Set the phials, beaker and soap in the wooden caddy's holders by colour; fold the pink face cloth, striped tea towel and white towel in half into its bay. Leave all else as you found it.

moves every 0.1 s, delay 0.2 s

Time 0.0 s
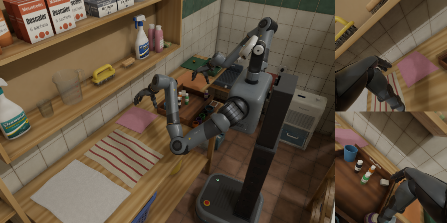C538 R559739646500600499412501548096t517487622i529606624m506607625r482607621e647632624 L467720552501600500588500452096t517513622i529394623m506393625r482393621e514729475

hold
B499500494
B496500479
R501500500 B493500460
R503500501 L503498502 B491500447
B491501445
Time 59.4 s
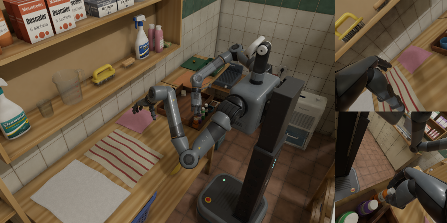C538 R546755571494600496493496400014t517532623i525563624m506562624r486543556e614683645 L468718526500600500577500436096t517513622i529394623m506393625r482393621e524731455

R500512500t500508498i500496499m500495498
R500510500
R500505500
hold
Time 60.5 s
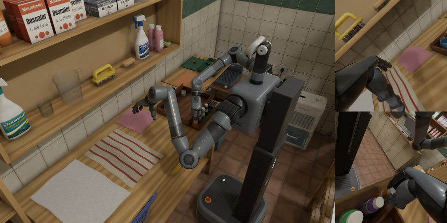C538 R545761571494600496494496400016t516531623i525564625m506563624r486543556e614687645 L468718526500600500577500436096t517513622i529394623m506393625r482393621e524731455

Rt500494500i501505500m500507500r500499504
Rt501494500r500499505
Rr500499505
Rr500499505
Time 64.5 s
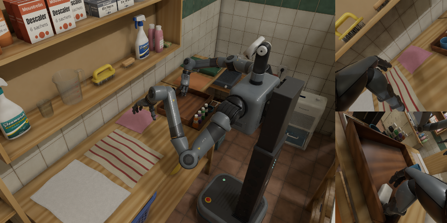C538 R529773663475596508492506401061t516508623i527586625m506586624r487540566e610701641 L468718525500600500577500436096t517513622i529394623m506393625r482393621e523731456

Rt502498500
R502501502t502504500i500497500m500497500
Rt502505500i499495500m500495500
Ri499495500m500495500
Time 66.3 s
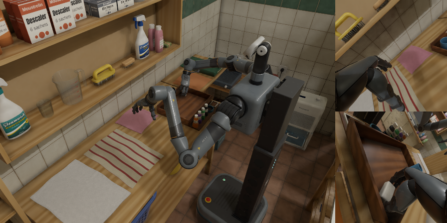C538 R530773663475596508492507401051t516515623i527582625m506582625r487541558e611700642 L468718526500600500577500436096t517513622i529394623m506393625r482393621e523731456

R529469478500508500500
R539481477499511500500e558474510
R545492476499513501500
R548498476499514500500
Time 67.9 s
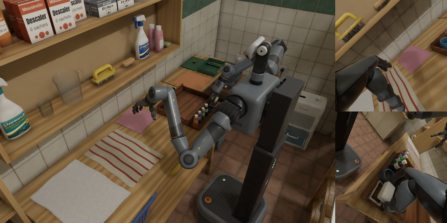C538 R585768631483596521441506420051t516515623i527582625m506582625r486543556e678672637 L468718526500600500577500436096t517513622i529394623m506393625r482393621e523731456

hold
R500502499
R499506498500499500500
R499508498500498500500
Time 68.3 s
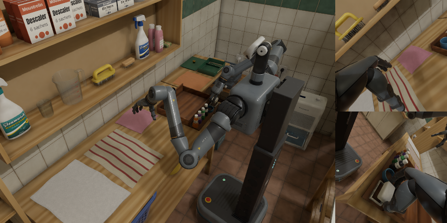C538 R585768631483596521441506420051t516515623i527582625m506582625r486543556e677672637 L468718525500600500577500436096t517513622i529394623m506393625r482393621e523731456

R499508498
R499508499
R500508500
R500508500
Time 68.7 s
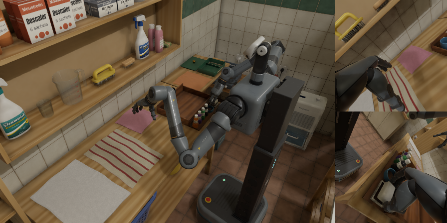C538 R584771630482596520442506419051t516515623i527582625m506582625r486543556e676674639 L468718526500600500577500436096t517513622i529394623m506393625r482393621e523731456

R500507500
hold
hold
R500501500t500508499i500496499m500496499
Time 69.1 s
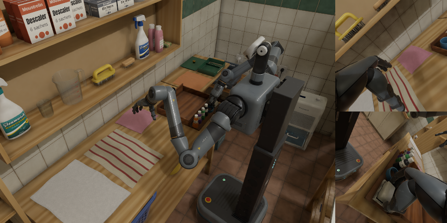C538 R584775630482596520442506419051t516515623i527582625m506582625r486543556e675676640 L468718526500600500577500436096t517513622i529394623m506393625r482393621e523731456

Rt500503500i500499500m500499500
Rt500499500i500501500m500501500
Rt500499500i500502500m500501500
Rt500499500i500502500m500502500
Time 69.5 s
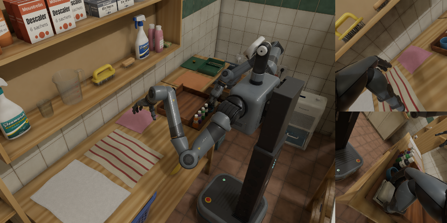C538 R584775630482596520442506419052t515514623i527582625m506582625r486543556e675676640 L468718526500600500577500436096t517513622i529394623m506393625r482393621e523731456

Rt500498500i500503500m500503500
Rt500497500i500504500m500503500
Ri500504500m500501500
Ri500504500
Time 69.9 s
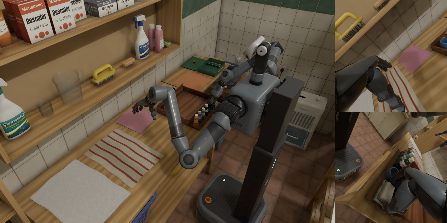C538 R584775630482596520442506419057t515512623i527584625m506585625r486543556e675676640 L468718526500600500577500436096t517513622i529394623m506393625r482393621e523731456

hold
R500499499
R500494499
R500487499i500503500
R498475499
R494466498t501496500i500502500m500502500r500499503
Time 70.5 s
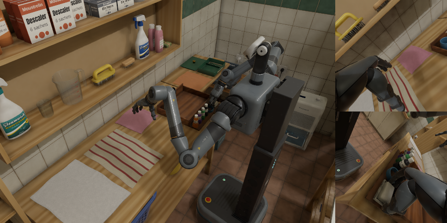C538 R584774630482596520442506419060t515510623i527587625m506586625r486543556e675676639 L468718526500600500577500436096t517513622i529394623m506393625r482393621e523731456

R481467495498501498500t501490500i501506500m500508500r500499505
R467473491497502498500t501491500i500504500r500499505e478500512
R457484488497502498500r500499505
R452493487496502497500r500499505
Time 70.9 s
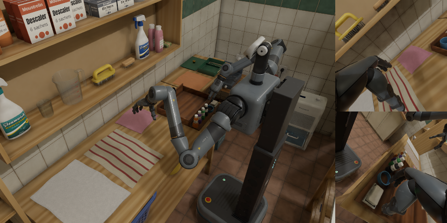C538 R580761629483597519442506419067t516506624i528591625m506588625r487542559e676672638 L468718525500600500577500436096t517513622i529394623m506393625r482393621e523731456

R451497486496503497500r500499504
R451496486497503498500r500499503
R452496485497502498500
R452497485496502498500
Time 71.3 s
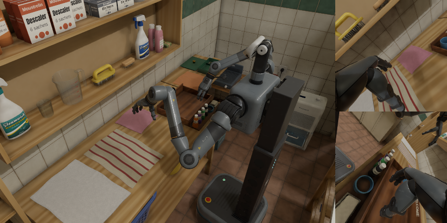C538 R560757623488598515439505421077t516500624i528593625m506593625r487541565e658676646 L468718526500600500577500436096t517513622i529394623m506393625r482393621e524731455

R452498486496503498500
R452497486497503498500
R452497486497503499500
R452497486497503499500
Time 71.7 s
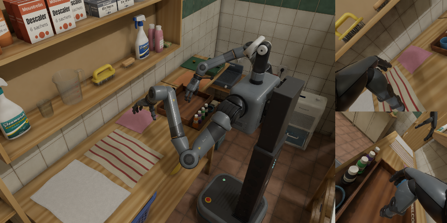C538 R539756617493599509436503423077t516500623i528593625m506593625r487540567e636681649 L468718526500600500577500436096t517513622i529394623m506393625r482393621e524731455

R453497486497502498500
R453497487496502498500
R457498488497503499500
R462498489498502499500
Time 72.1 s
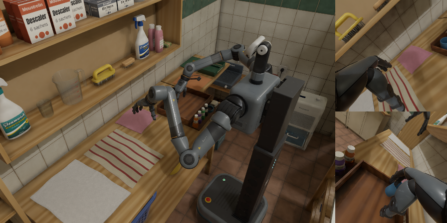C538 R518754611497600505433502425077t516500623i528593625m506593625r487540567e615684645 L468718526500600500577500436096t517513622i529394623m506393625r482393621e524731455

R473498493498501500500
R484499496499501500500
R493499499
hold
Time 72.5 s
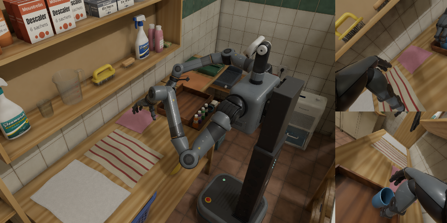C538 R501754606500600500432500427077t516500623i528593625m506593625r487540567e599688638 L468718525500600500577500436096t517513622i529394623m506393625r482393621e524731455

hold
hold
R500506502
R501512503
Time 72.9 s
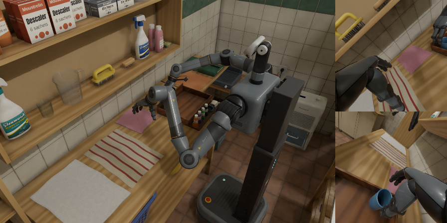C538 R499753606500600500431500428077t516500623i528593625m506593625r487540567e598688637 L468718526500600500577500436096t517513622i529394623m506393625r482393621e524731455

R501516502
R501519501t500503500i500497500m500497500
R500517500t500509500i499492500m500492500
R500513500t500512500i499488500m500488500
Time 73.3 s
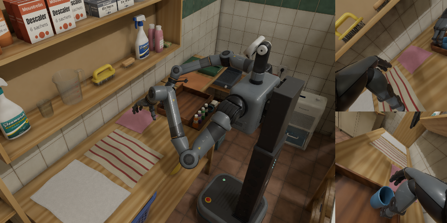C538 R499758607500600500431500428077t516500623i528593625m506593625r487540567e598690636 L468718526500600500577500436096t517513622i529394623m506393625r482393621e524731455

R500507500t500508500i499494500m500493500
Rt501504500m500498500r500500499
Rt500501500i500498500m500498500r500501500
Rt500504500i500496500m500496500r500500501
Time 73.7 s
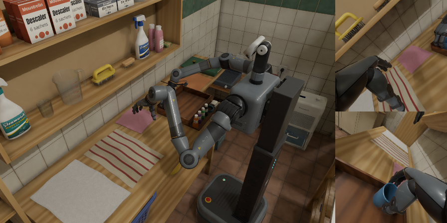C538 R499764607500600500431500428056t516510624i527583625m506583625r487540567e597694635 L468718526500600500577500436096t517513622i529394623m506393625r482393621e524731455

Rt500503500i500498500m500498500r500499500
Rt501507500i500497500m500496500r500500497
Rt501510499i500495499m500495499r500500497
Rr500500497
Rt500511499i500494500m500494499r500500497
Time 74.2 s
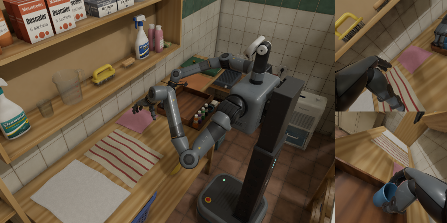C538 R499764607500600500431500428052t517512624i527581625m506581625r487540566e597694635 L468718526500600500577500436096t517513622i529394623m506393625r482393621e524731455

hold
R500499500r500500497
R500493500t501510499r500500497
R500485500t501509499m500495499
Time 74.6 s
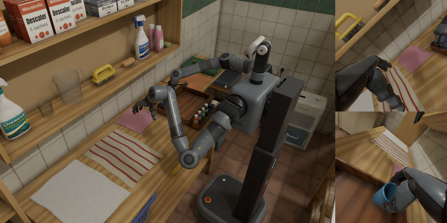C538 R499764607500600500431500428050t516513623i527580625m506580625r487540562e597694635 L468718526500600500577500436096t517513622i529394623m506393625r482393621e524731455

R500473500t501508499i500495499m500496499r500501497
R501462500i500496499
R503454500t501507500r500501499
R507451500500498500500r500502499
